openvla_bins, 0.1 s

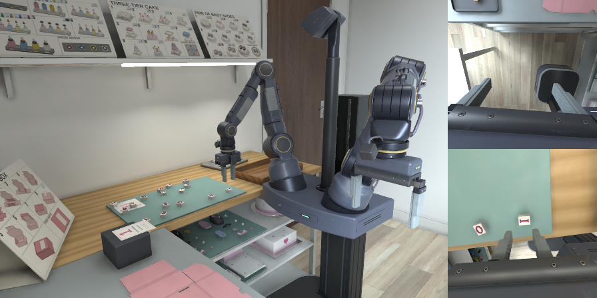R 22 133 1403, 4 97 24, 80 -17 57, 36. L 330 129 643, 4 97 24, -58 -17 80, 110. Base. Camera 1339, -4 -97 -23

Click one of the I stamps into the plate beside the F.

128 128 128 128 128 128 83 128 128 128 128 128 128 255 126 128 128
